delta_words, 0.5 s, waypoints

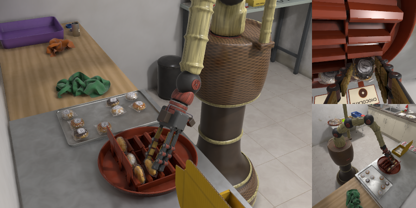R -13 712 791, -41 74 -52, 60 -21 -77, 46. Base. Camera 778, -1 53 85, 100 1 0

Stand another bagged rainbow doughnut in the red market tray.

R right 1 away 1 tipaway 0 open 21 B500500500
